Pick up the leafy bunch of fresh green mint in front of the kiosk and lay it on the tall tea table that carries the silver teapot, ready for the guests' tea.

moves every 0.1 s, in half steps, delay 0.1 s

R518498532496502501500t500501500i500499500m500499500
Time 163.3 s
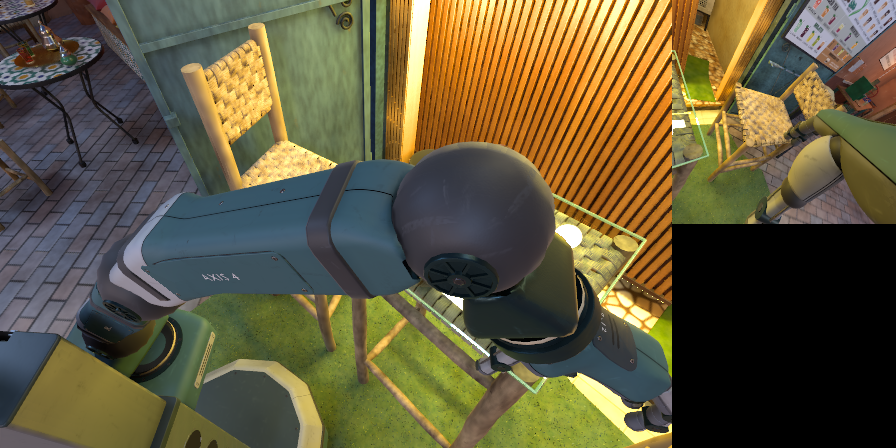C548 R543584279500600501595500469096t515488623i521606624m504606625e449581312

R508498532498504502500t500505501i500495501m500495500
R492500529497504504500i500494501
R480502549497502504500t500505501m500495500
R475504579498498502500t500506501i500497501m500499500
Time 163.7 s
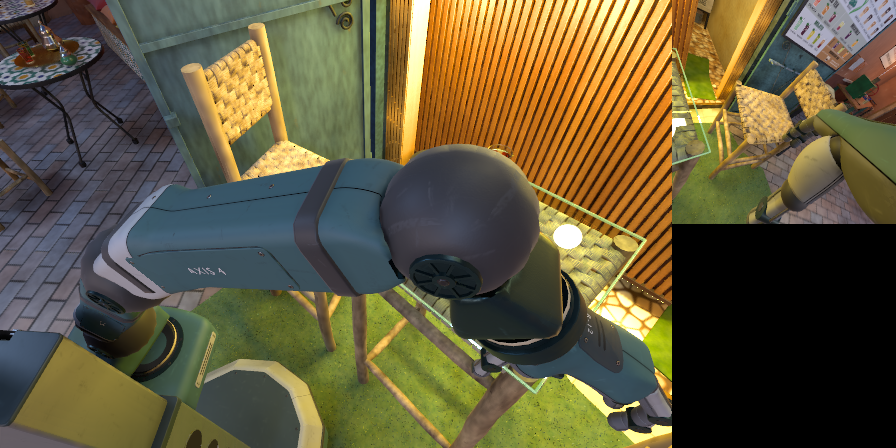C548 R540585279500600502595501468093t515493624i521600625m504602625e446578313

R468508604498494502500t500512502i500493501m500497500
R463510617500490502500t500499500i500500499m500498500
R460512623500488502500t500496499i500502499
R461514627500488500500
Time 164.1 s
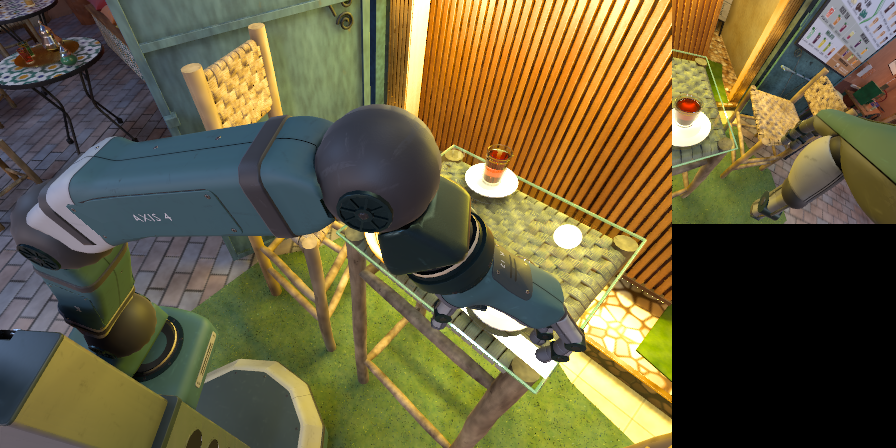C548 R530586296500600503597501475084t515498625i521596626m504599625e430568321

R463516629500488500500
R465518632500486502500
R467520632500484502500
R464520634500484502500
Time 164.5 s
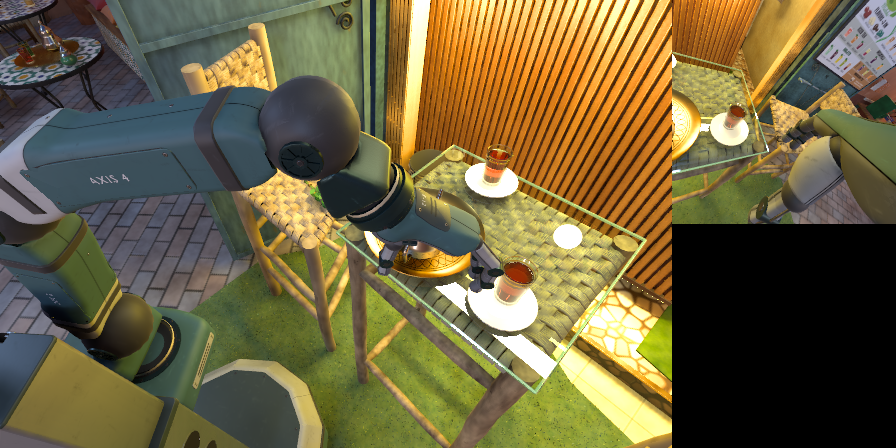C548 R520589316500600504599501486089t515494624i521599625m504599625e416563327

R458518633500484500500
R455518630502482500500
R457522626502482500500
R459526629502480500500
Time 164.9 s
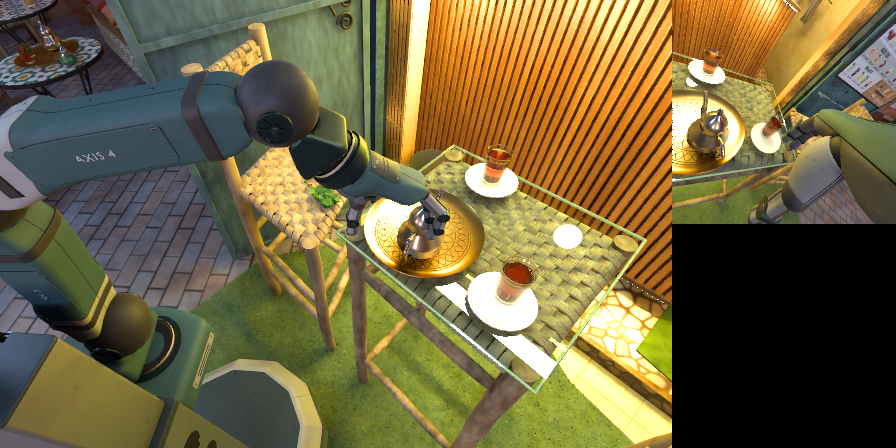C548 R511593337500600505600500500089t515494624i521599625m504599625e405561330

R457528626502480500500
R456532622502480500500
R459536618502478500500
R461538617502478500500
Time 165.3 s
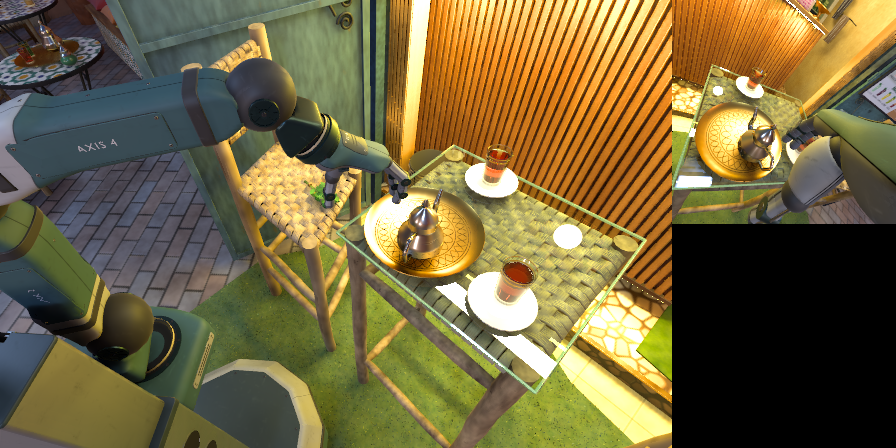C548 R502600358499600507599500516089t515494624i521599625m504599625e398561330

R462542613504478503500
R463546609504480503500
R466550605504480501500
R468552602504478501500
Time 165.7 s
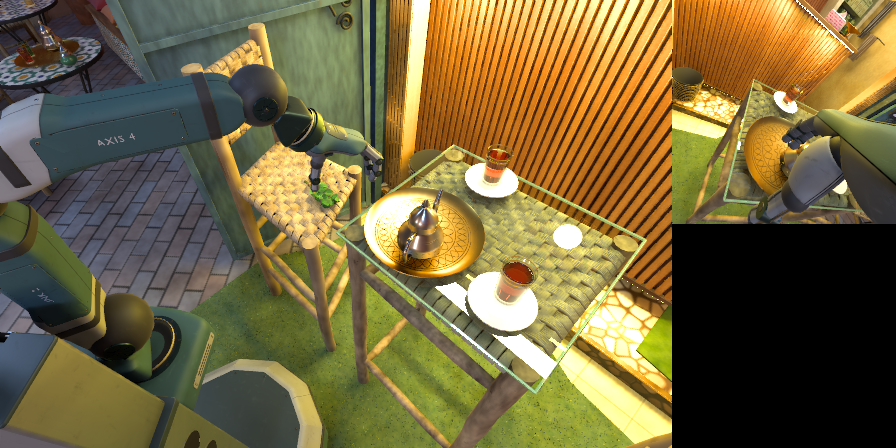C548 R494610380497600508595501531089t515494624i521599625m504599625e397561330

R471554598502480500500
R474556595504480503500
R476560591504482503500
R479562590504482503500
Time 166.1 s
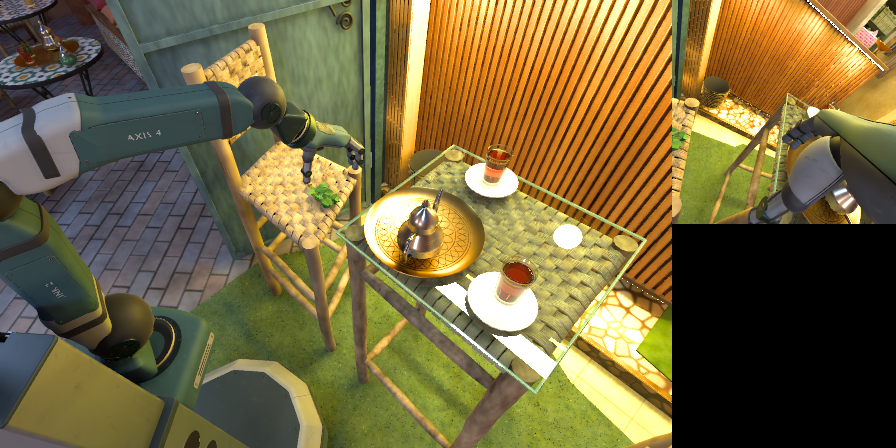C548 R487621400495600509589501545089t515494624i521599625m504599625e401561333

R483564586504482501500
R486566583504484501500
R489568579504484503500
R491570578504486503500
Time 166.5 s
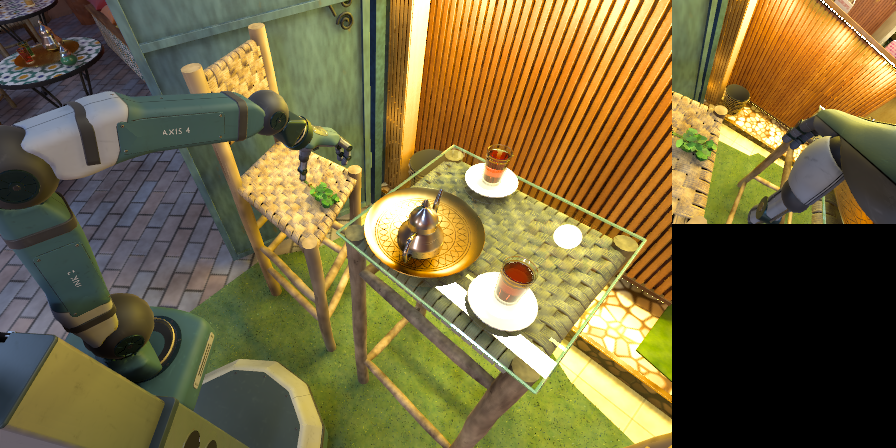C548 R481635418493599509583500555089t515494624i521599625m504599625e407562340

R495572577504486503500
R496572575504488503500
R498574573504488503500
R500576573504488503500
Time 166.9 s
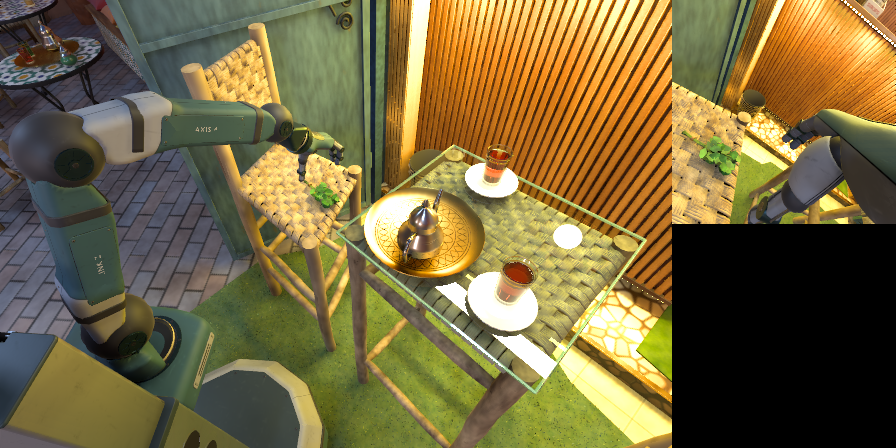C548 R477650436492599509578501563089t515494624i521599625m504599625e415565351

R503578572504490503500
R505578568504490503500
R508580565504490503500
R508582563504492503500
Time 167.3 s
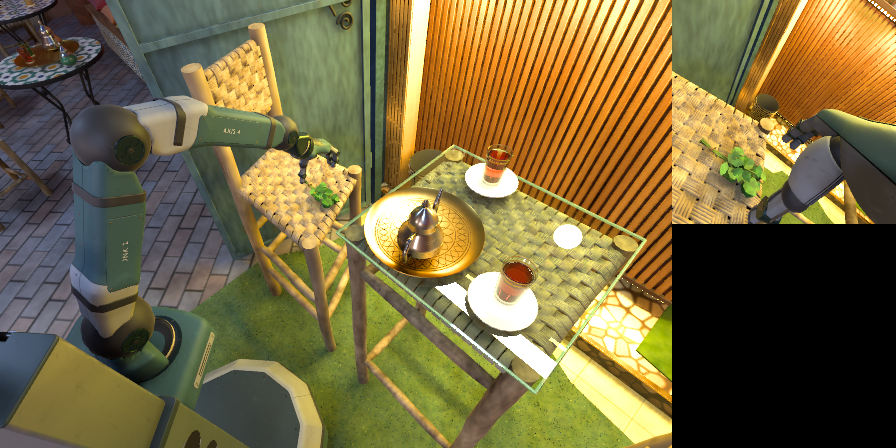C548 R474667452490599509573501568089t515494624i521599625m504599625e422573365

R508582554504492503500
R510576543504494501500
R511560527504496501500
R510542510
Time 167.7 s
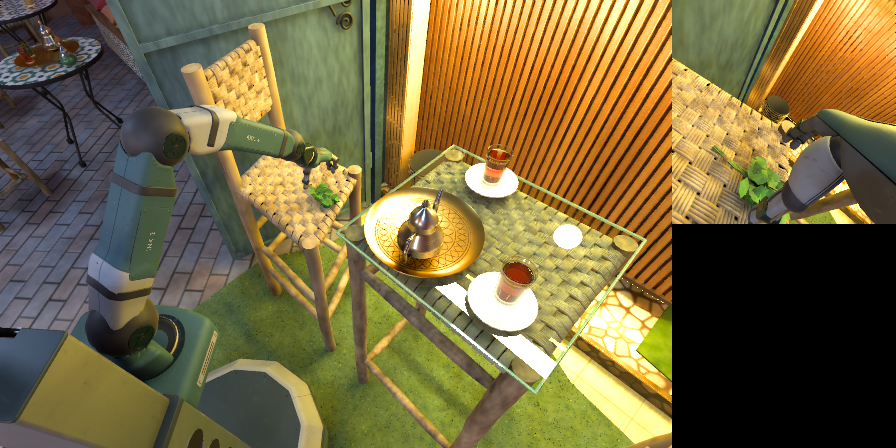C548 R473684464489599510570501571089t515494624i521599625m504599625e427582378

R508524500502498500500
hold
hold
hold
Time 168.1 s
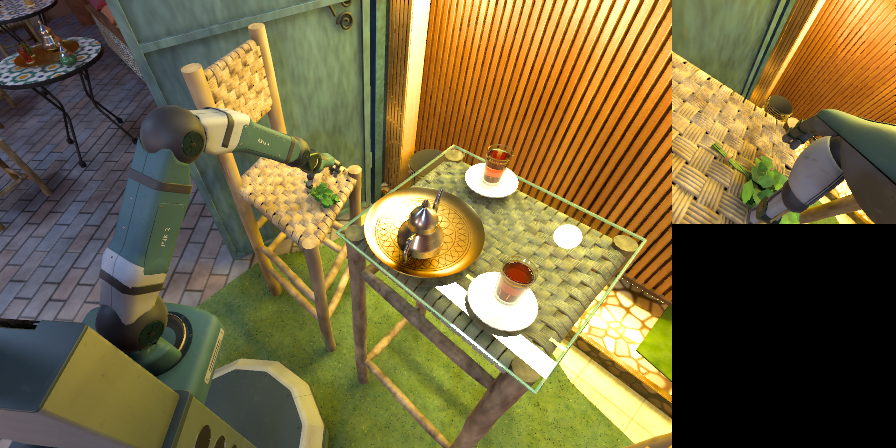C548 R474689466488599510569501572089t515494624i521599625m504599625e427584379

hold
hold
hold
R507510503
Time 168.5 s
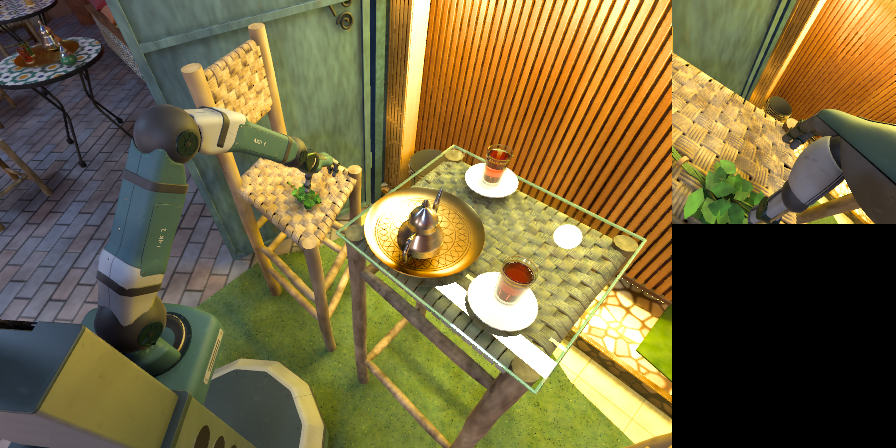C548 R473687465489599511569500572089t515494624i521599625m504599625e427582378

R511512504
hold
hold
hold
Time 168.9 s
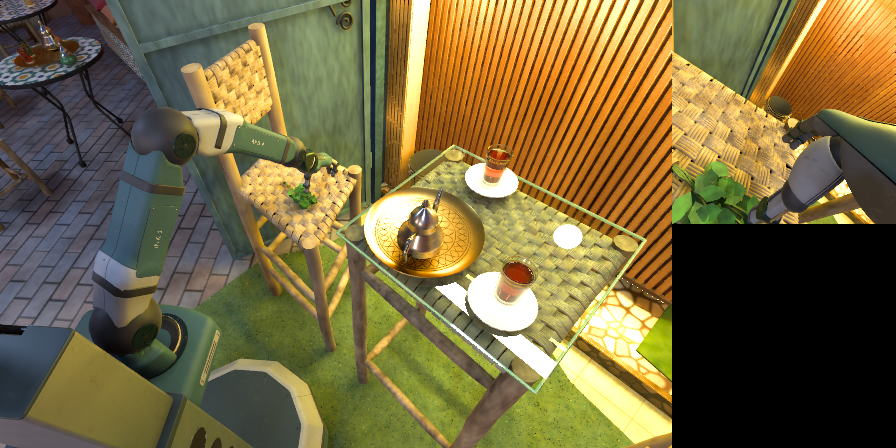C548 R472688465489599511570500572089t515494624i521599625m504599625e428584380

R506500499i500501500m500501500
R495492495502498502500
R479488492
R465490489503498505500
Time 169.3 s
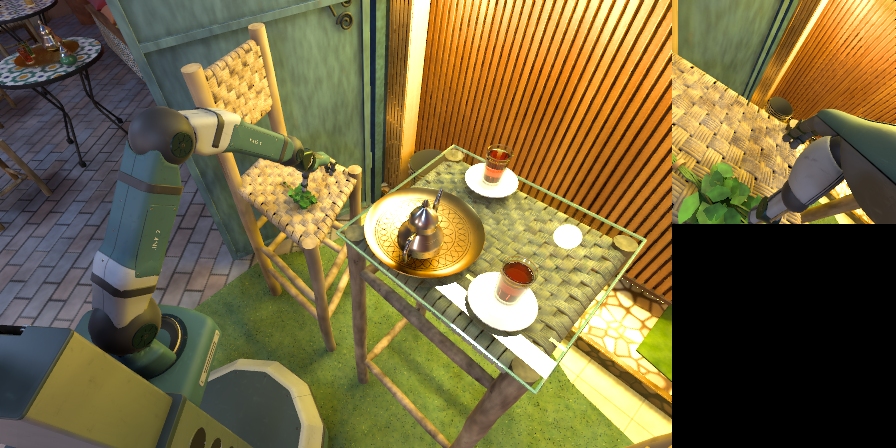C548 R470687465488599511569500572090t515495624i521600625m504600625e427583379

R457496490503498505500
R460506488503498505500
R471514492
R487516495502500502500
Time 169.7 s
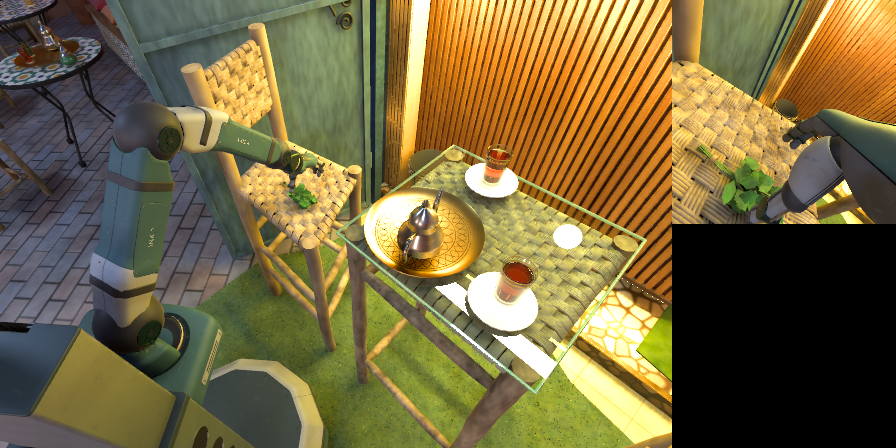C548 R460686464486598513568500573090t515495624i521600625m504600625e422579377

R498512498
R506508499
hold
hold
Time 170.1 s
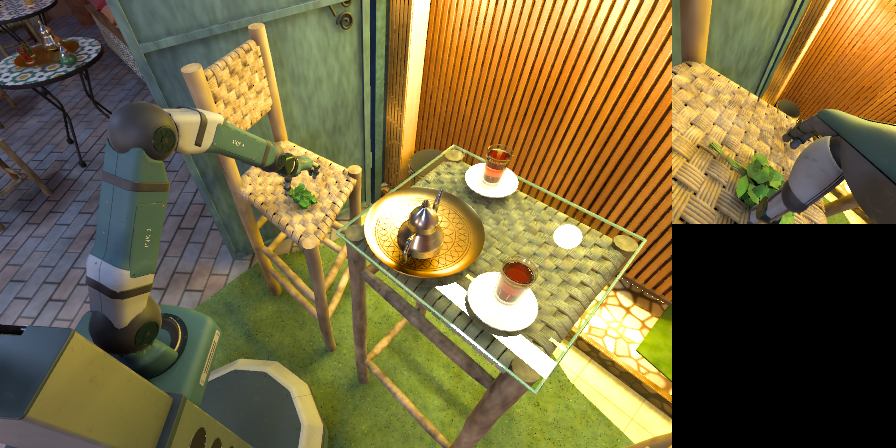C548 R457687464485598514569500573090t515495624i521600625m504600625e421579377

Rt500506500i500494500m500495500
R518512499500498502500
R520516500t500506500i500494500m500495500
R524518503500496502500t500506500i500494500m500495500
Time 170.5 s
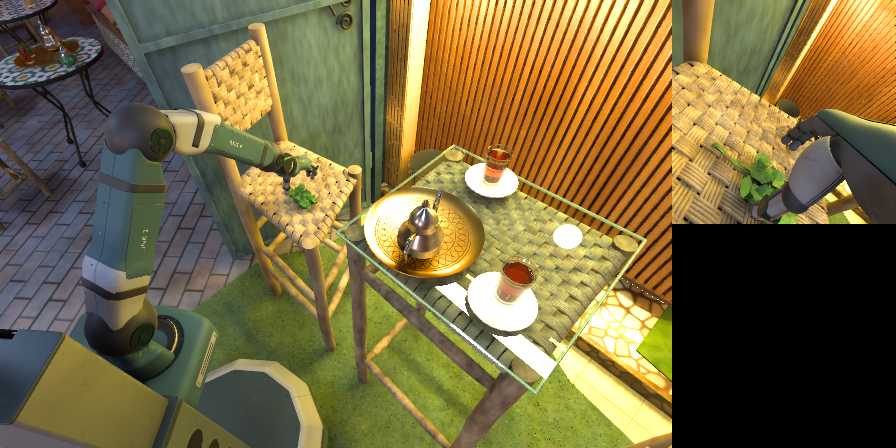C548 R456688464486598514569500573080t515500624i521594625m504595625e422581378

R524516501t500506500i500494500m500495500
R525516499500498502500t500506500i500494500m500495500
R525516497500498502500t500505500i500494500m500495500
R525516497t500505500i500494500m500495500
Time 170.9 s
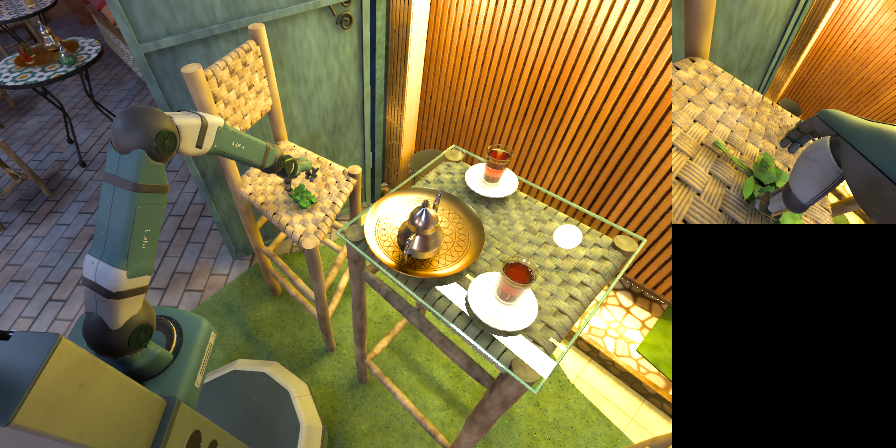C548 R457691465486598513568500573066t515507624i521587625m504589625e423583381

R523514494500496500500t500505500i500494500m500495500
R522512494t500505500i500495500m500495500
R520512494t500504500i500495500m500495500
R517512495t500504500i500495500m500495500
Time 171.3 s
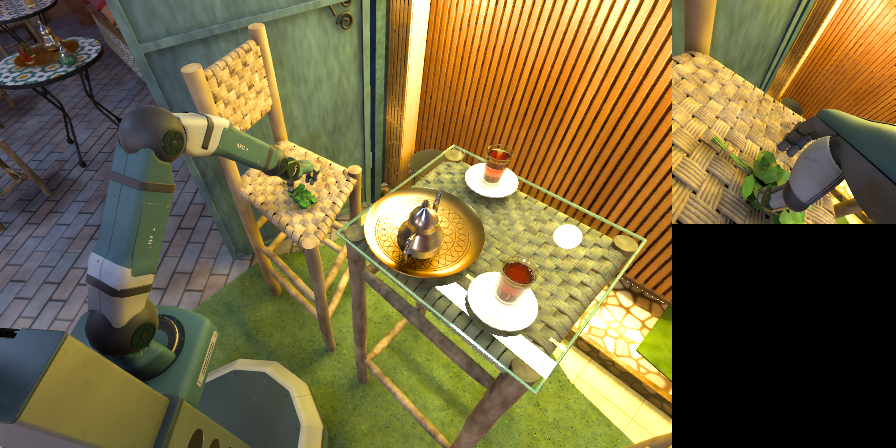C548 R458694466486598512567500574054t515513624i521579625m504583625e424584382

R515512495t500499500i500495500m500495500
R514514492i500495500m500495500
R513518494500498500500i500495500m500495500
R515504495i500495500m500495500
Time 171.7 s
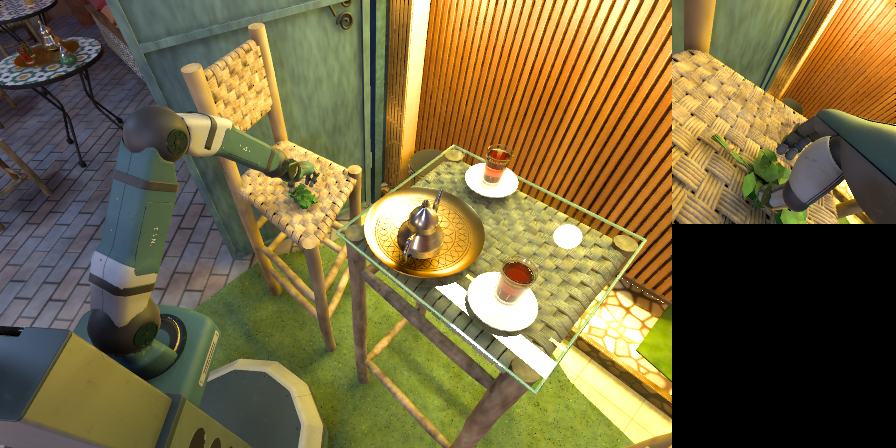C548 R458695466486598512567500574046t516513624i521573625m504577625e424584382

R515502495i500496500m500495500
Ri500496500m500495500
Ri500496500m500495500
Ri500496500m500495500
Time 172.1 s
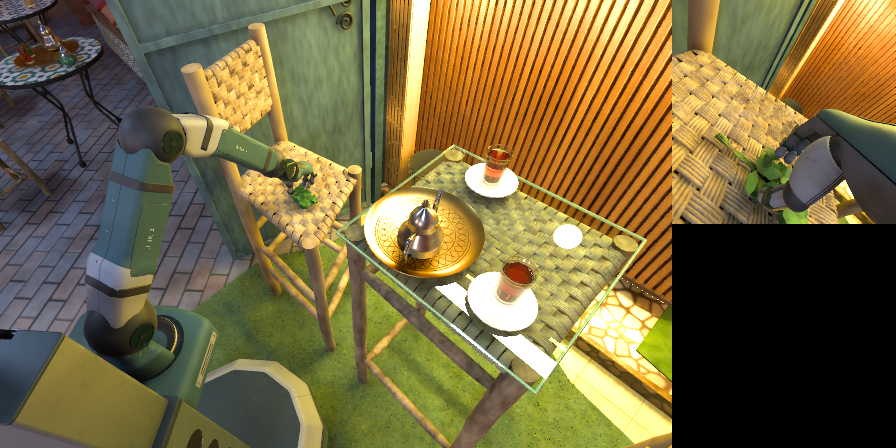C548 R457694465487598512566500575042t515512624i521568625m504570625e424585382

Ri500495500m500495500
Ri500495500m500495500
R523500494i500495500m499500500
R522490492i500495500m500501500e487458473
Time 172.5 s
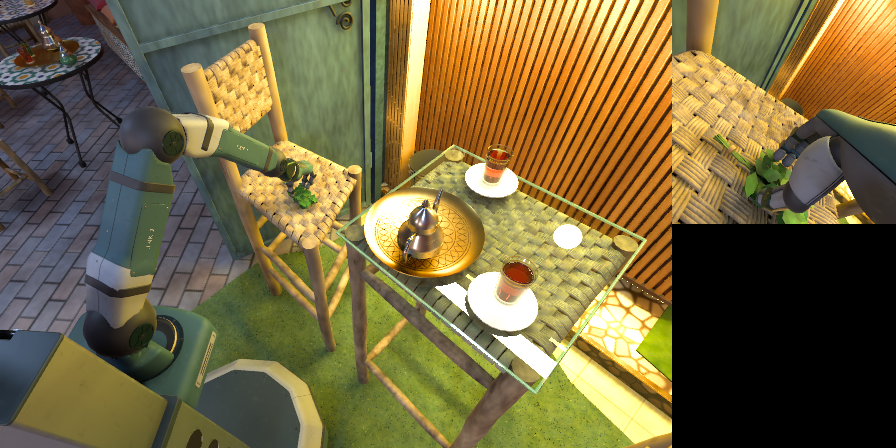C548 R457694466487598512567500575038t515511624i521563626m504565626e424585383

R520478492t500504500i500499499m500499499e487444473
R520466494t500508500i500498499m500496499e486434475
R518456493t500508500i500498499e487430473
R516446493t500507500i500497500m500496500e485426471
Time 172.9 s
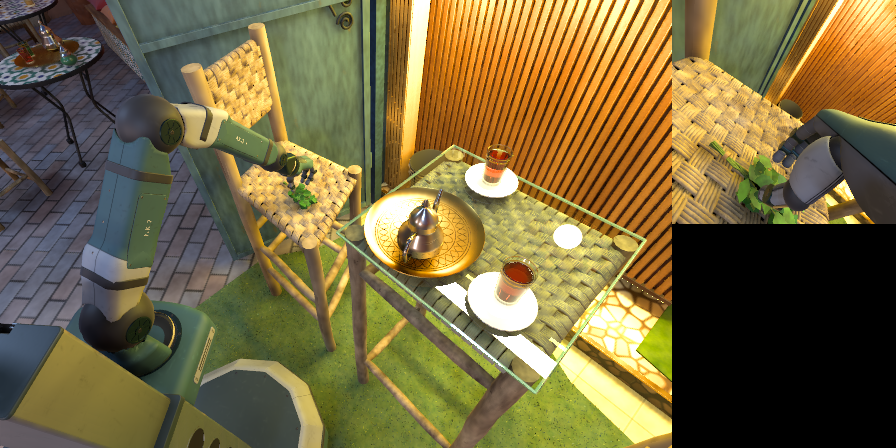C548 R458688466486598512567500575030t515516624i521559625m504564625e424579382

R514450492t500506500i500498501m500496501e487430473
R511454494t500506500i500498501m500496501e488434475
R511460496t500506500i500496500m500495500e490438480
R511462496t500506500i500495500m500494500e491440482
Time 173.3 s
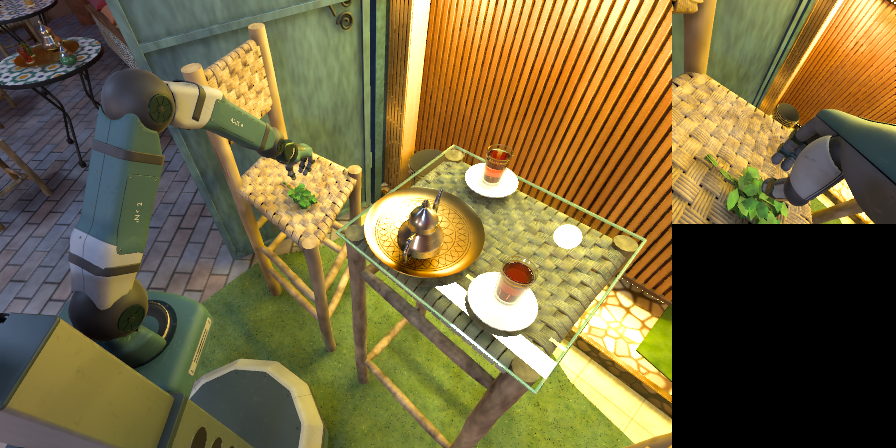C548 R458677466486598512566500575019t516524624i521557626m504559626e423568381

R511460496t500506500i500495500m500494500e491440482
R511460496t499506500i500496500m500494500e491442482
R511464496t499506500e491444484
R513464498t500506500e493444484
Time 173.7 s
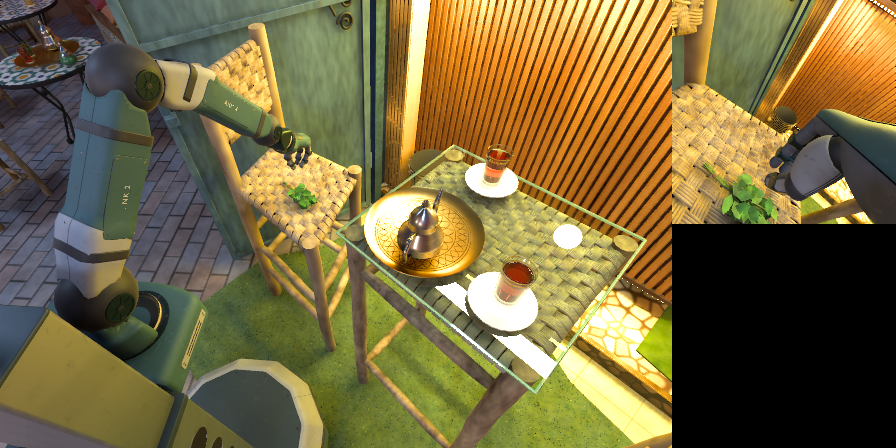C548 R458668465486598512566500575005t515531624i521551626m504551626e423559381

R513462498t500506500e491442484
R515462499t500506500e491442484
R515464499t500506500e491442484
R516464499t500506500e491440482
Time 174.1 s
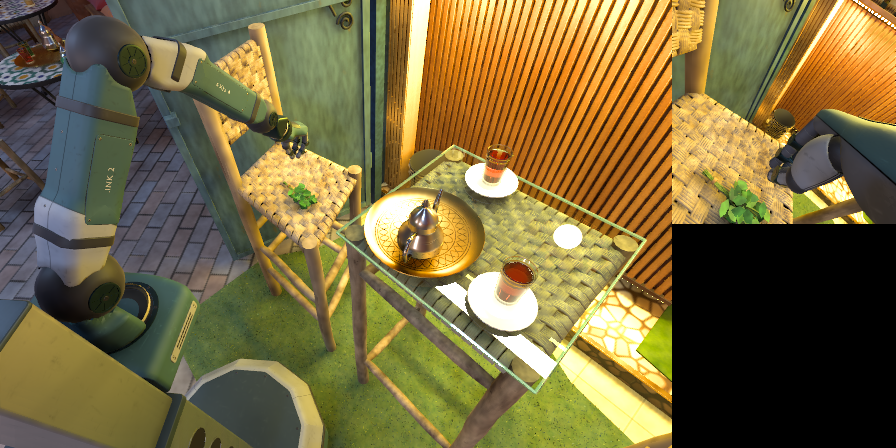C548 R458659465487598512566500575000t515538625i521550626m504550626e423550381

R518464499t500504499i500498499m500499499e489438482
R521464498t500504498i500496498e490436480
R521462498t500503499i500497499e488434477
R523466496t501504499i500497499e488434477
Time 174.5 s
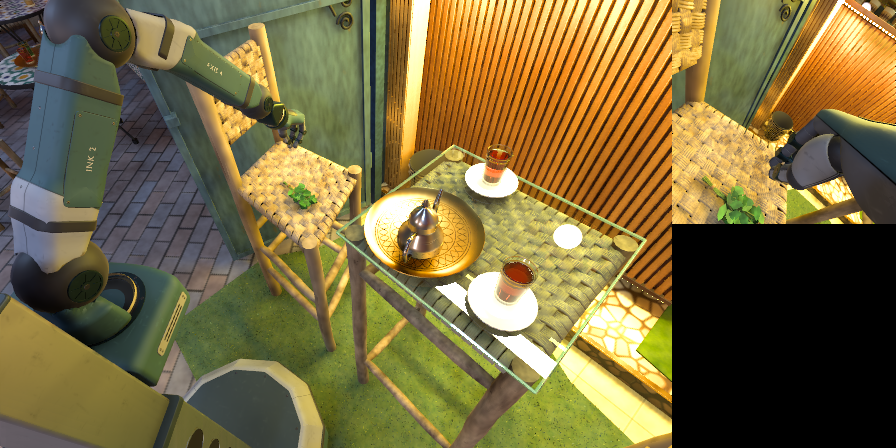C548 R457650465487598512567500575000t515541624i521551625m504549625e424542382

R523476496e490438480
R525488497i499497499e488450477
R525498497e487462473
hold
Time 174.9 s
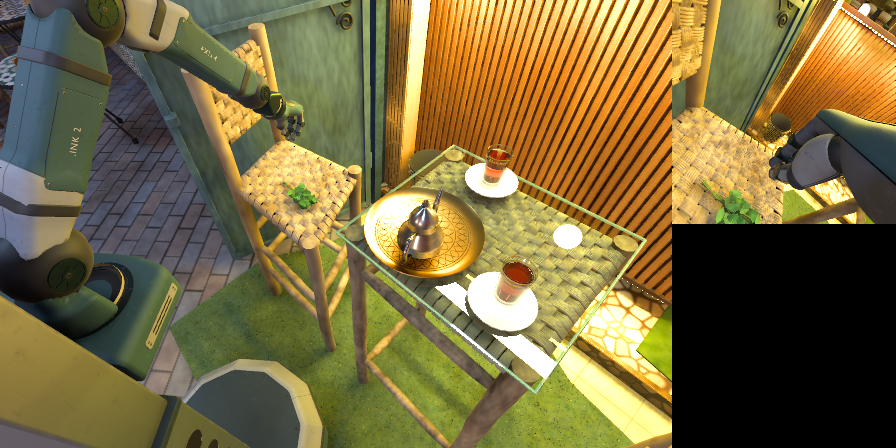C548 R457645466487598512567500575000t515541624i521551626m504550625e424535383

hold
hold
hold
hold
hold
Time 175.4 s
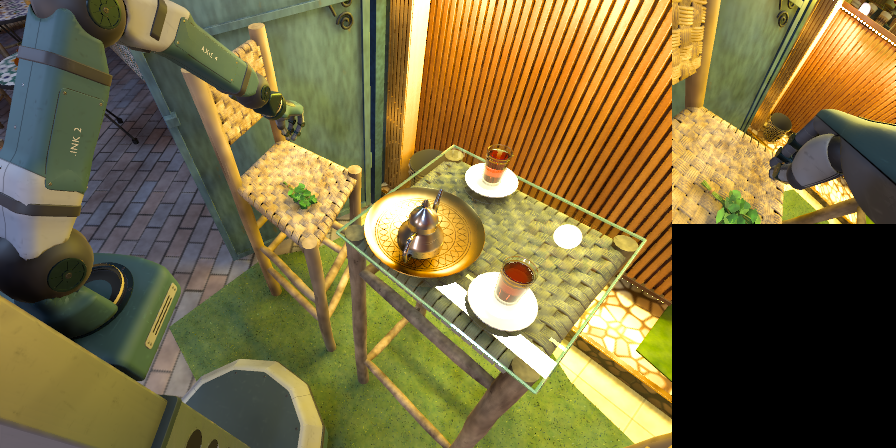C548 R457645466487598512567500575000t515541624i521551626m504550625e424536383

hold
hold
hold
hold
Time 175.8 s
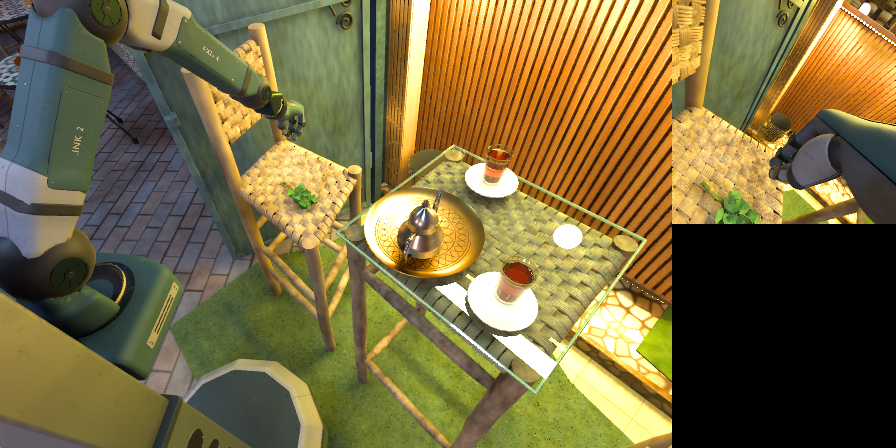C548 R457645466487598512567500575000t515541624i521551626m504550625e424535383

hold
hold
hold
hold
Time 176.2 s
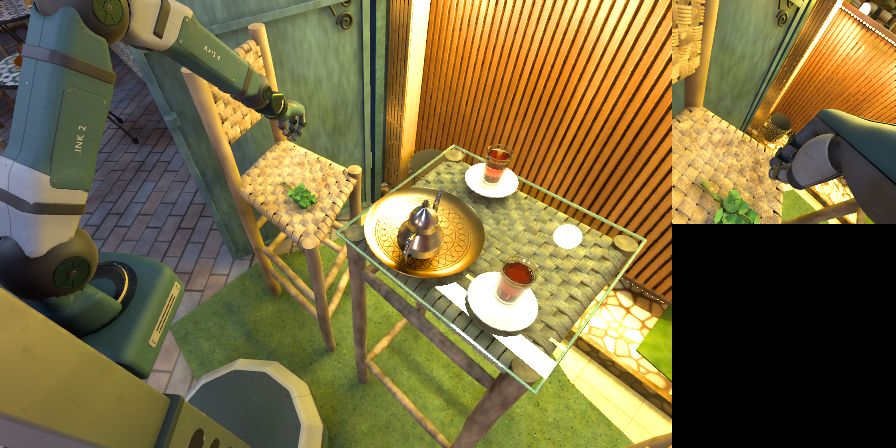C548 R458645466487598512567500575000t515541624i521551626m504550625e424535383

hold
Rt500503499i500497499
hold
hold
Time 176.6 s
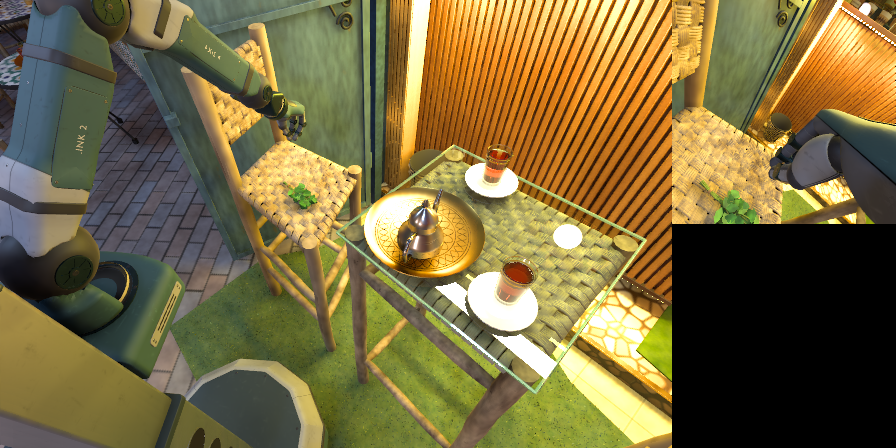C548 R458645465487598512566500575000t515541624i521551626m504550625e424534382

hold
R517514495501502504500t501501499i500499499m500501500
R517526495503506505500t500486502i501515503m500517503
R519536496503504505500t500464503i501537503m499536504
R519544496t500454500i500546500m500546500
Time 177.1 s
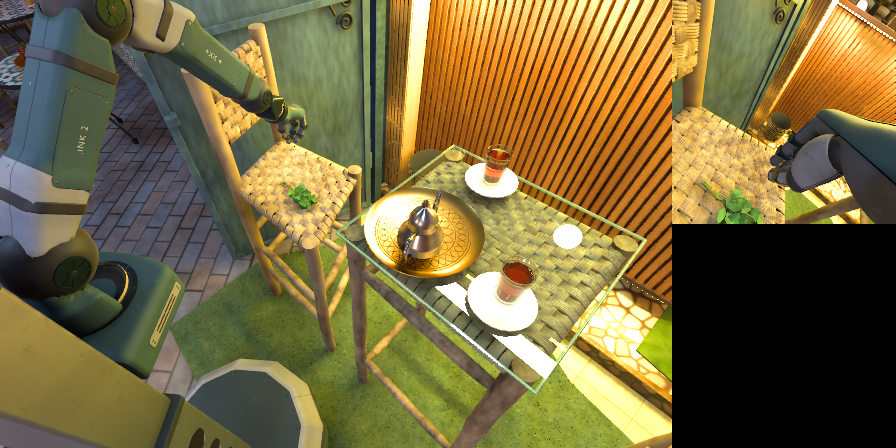C548 R457648465485598514569500573011t515533626i522560628m504560627e424535383

R521550496t500465497i499535496m501532498
R521552496m501519497
R521552496
R522552494i500504499
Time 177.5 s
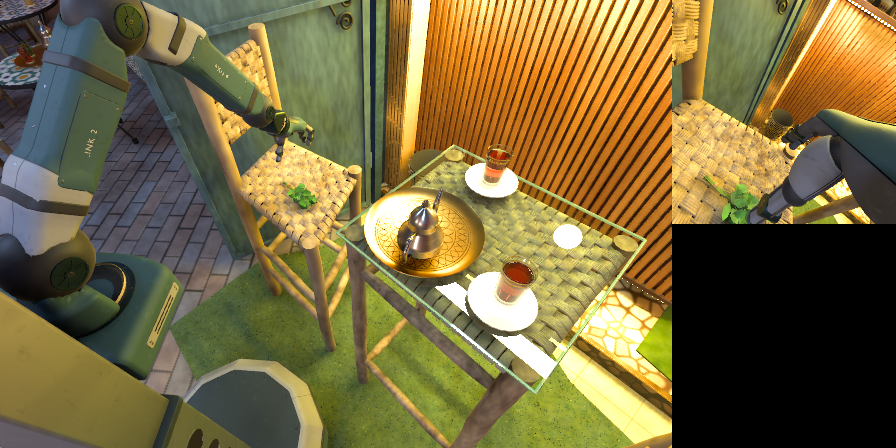C548 R457657465485598514569500572092t515492624i521598627m504600626e427541388

R523552494m500501499
R523552494
R522550494
R520548494
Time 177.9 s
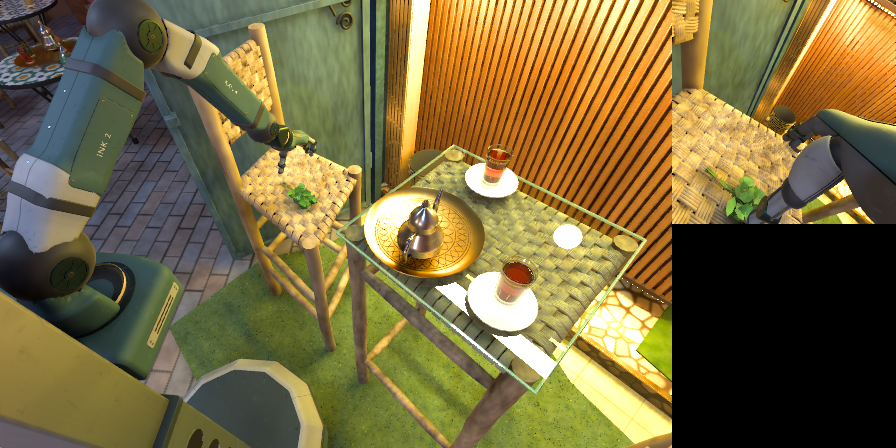C548 R457668465485598513569501572096t515491624i521602626m504602625e429548392

R520550492
R518550491
R518548493
R515548495
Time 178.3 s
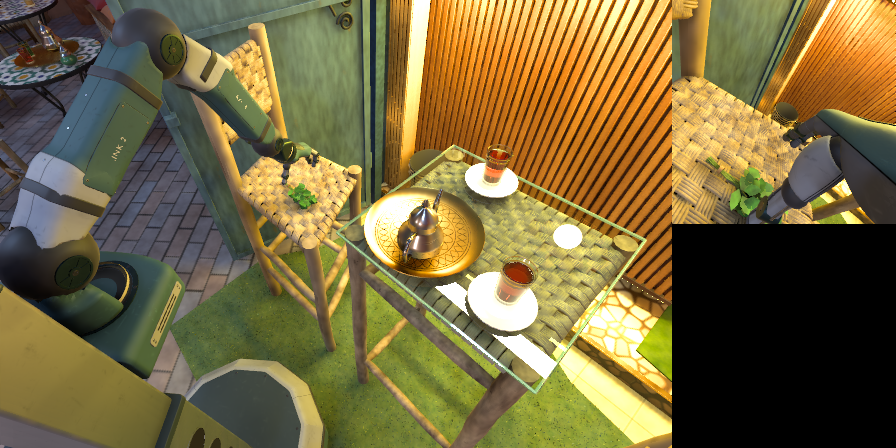C548 R458678465485598514569501573096t515491624i521602625m504602625e431554396

R514548492
R511542494
R509534494
R507524493
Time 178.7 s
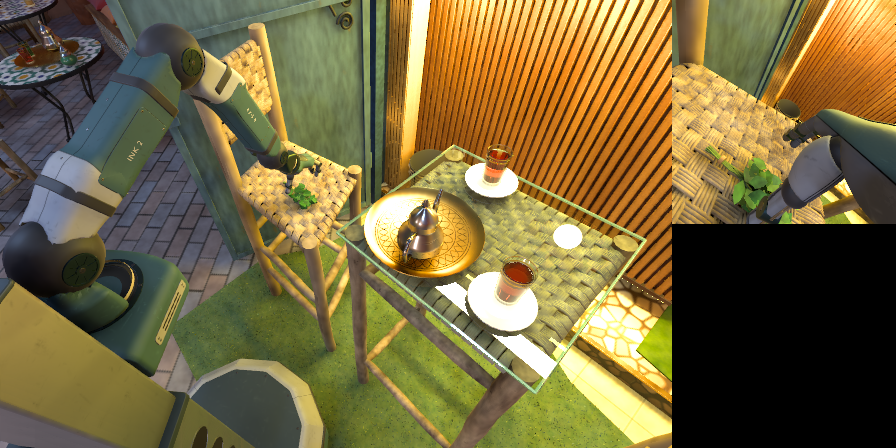C548 R459688465485598514569501573096t515491624i521602625m504602625e433560399

R505512495
hold
hold
hold
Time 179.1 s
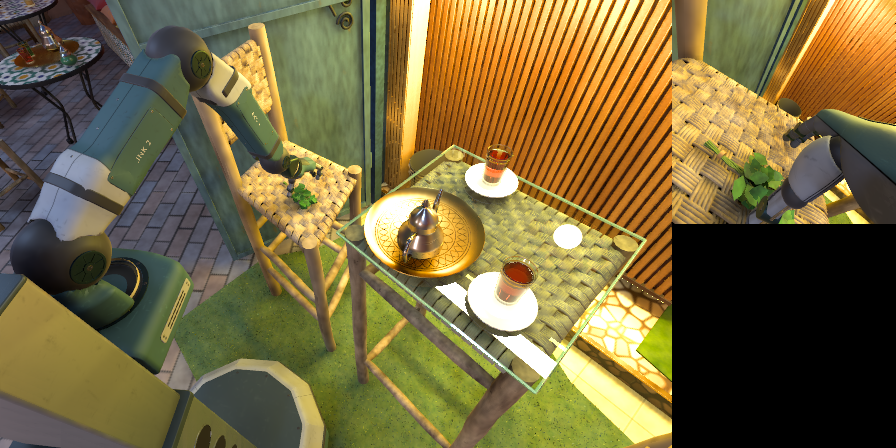C548 R459690464484598514569501573096t515491624i521602625m504602625e433562399

hold
hold
R500520502t501506500i500497500m500494500
R498538502500498500500
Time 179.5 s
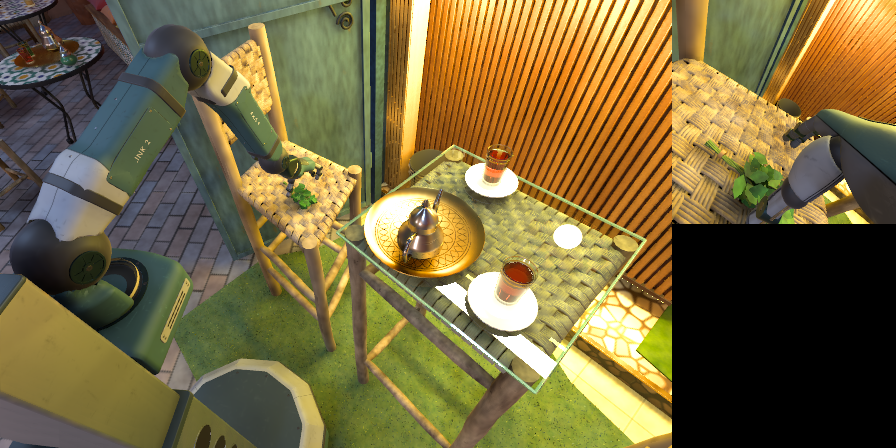C548 R459689464485598514568500573095t515491624i521602626m504602625e433561399

R497544504t500505500i500496499m500494500
R499540504t500505500i500497499m500494500
R504532503t500506500i500496500m500495500
R506524501t500506500i500494500m500495500
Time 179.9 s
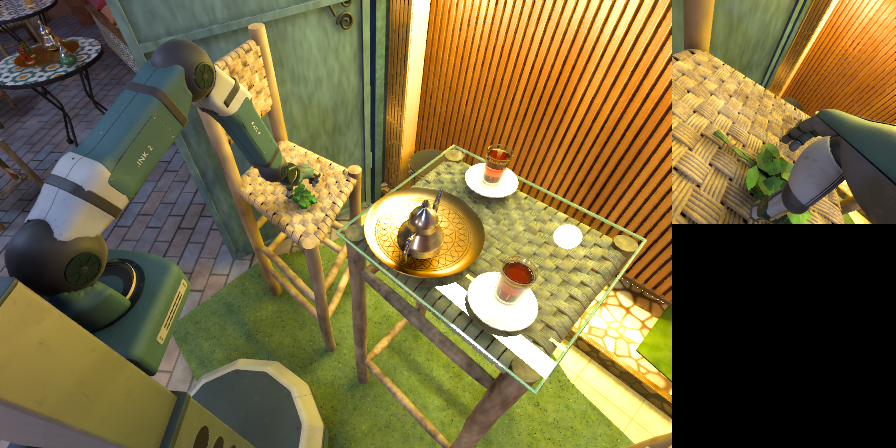C548 R457697464485598514568500573080t515499624i521596625m504594625e433567402

R508516502t500506500i500494500m500495500
R510512500t500506500i500494500m500495500
Rt500505500i500494500m500495500
Rt500505500i500494500m500495500
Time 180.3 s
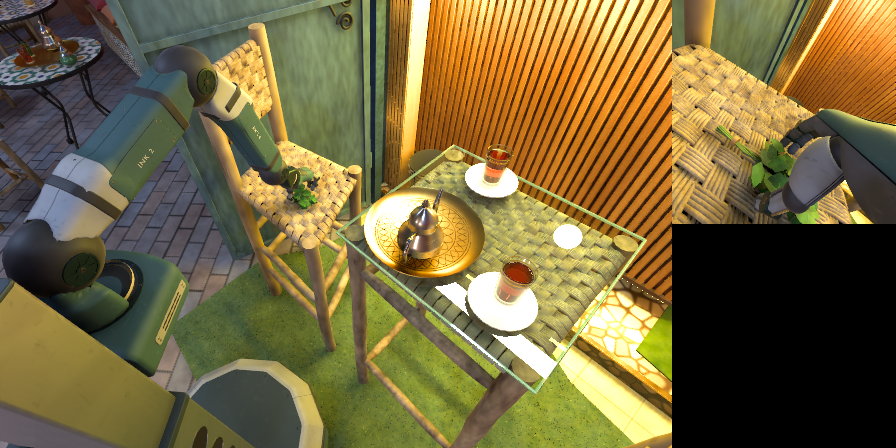C548 R457699464485598514568500573066t515507624i521589625m504587625e434570403

Rt500505500i500494500m500495500
Rt500505500i500494500m500495500
Rt500504500i500495500m500495500
Rt500504500i500495500m500495500
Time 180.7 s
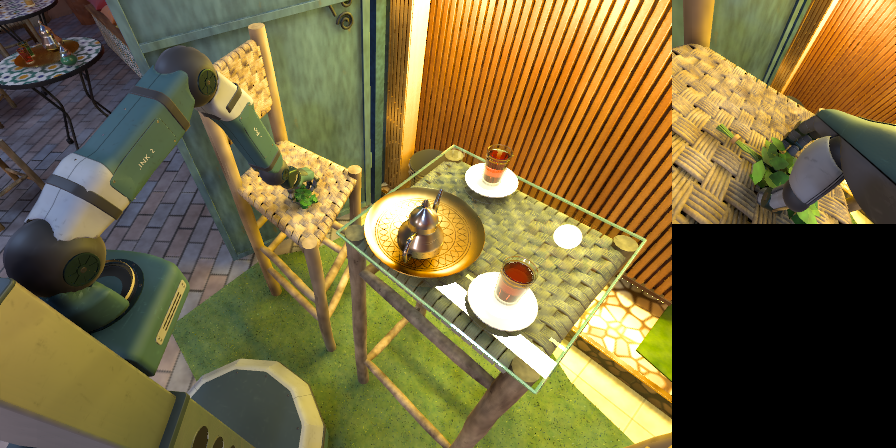C548 R457700464485598514568500573054t515512624i521581625m504581625e434571403

Rt500504500i500495500m500495500
Rt500504500i500495500m500495500
Rt500499500i500501500m500495500
Ri500501500m500495500
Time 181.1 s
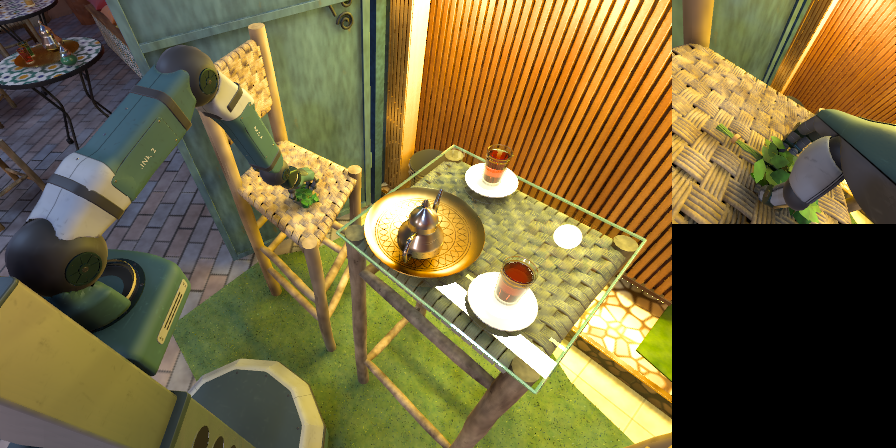C548 R457700464485598514568500573046t515515624i521576625m504575625e434570402

Rt500502500i500499500m500501500
Rt500508500i500495500m500501500
hold
Rm500498499
